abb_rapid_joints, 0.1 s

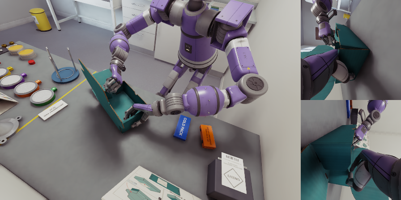R joints 71 47 -58 109 20 -26 -25, 610 -92 879, 87 -4 -49, 13 98 15, 0, tips 19 34 106, 19 53 107, 6 45 63, -10 43 56. L joints 93 48 -81 92 88 -25 -78, 621 111 829, 70 -7 -71, 9 100 -2, 5, tips 15 -40 123, 21 -59 124, 4 -61 124, -13 -61 121. Torso joints 376. Base. Camera 845 378 1378, -53 -42 -74, -68 73 8
T_ROB_R: MoveAbsJ [71.2,46.7,-58.3,109.1,20.5,-26.1,-24.6], vmax, fine, tool0;
T_ROB_R: g_MoveTo 0.0;
T_ROB_R: Set_thumb [19.0,34.3,106.3];
T_ROB_R: Set_index [19.0,53.1,107.2];
T_ROB_R: Set_middle [6.2,45.3,62.6];
T_ROB_R: Set_ring [-10.1,43.0,55.9];
T_ROB_L: MoveAbsJ [93.2,47.8,-80.7,91.6,88.3,-24.6,-77.9], vmax, fine, tool0;
T_ROB_L: g_MoveTo 5.3;
T_ROB_L: Set_thumb [15.2,-39.8,122.9];
T_ROB_L: Set_index [20.7,-59.5,124.1];
T_ROB_L: Set_middle [4.1,-60.9,124.4];
T_ROB_L: Set_ring [-12.8,-61.2,121.4];
Set_torso [376.4];
Set_base [0.0,0.0,0.0];

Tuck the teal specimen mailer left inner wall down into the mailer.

T_ROB_R: MoveAbsJ [80.4,51.5,-61.3,113.1,35.6,-31.6,-24.4], vmax, fine, tool0;
T_ROB_R: g_MoveTo 14.0;
T_ROB_R: Set_thumb [18.0,23.3,107.3];
T_ROB_R: Set_index [17.0,67.1,107.2];
T_ROB_R: Set_middle [6.2,43.3,66.6];
T_ROB_R: Set_ring [-10.1,41.0,60.9];
T_ROB_L: MoveAbsJ [92.4,47.7,-80.8,91.2,87.7,-23.2,-78.8], vmax, fine, tool0;
T_ROB_L: g_MoveTo 0.0;
T_ROB_L: Set_thumb [16.4,-52.3,118.0];
T_ROB_L: Set_index [20.7,-52.5,122.1];
T_ROB_L: Set_middle [4.2,-58.0,122.8];
T_ROB_L: Set_ring [-12.6,-59.3,120.3];
Set_base [0.1,0.1,0.0];
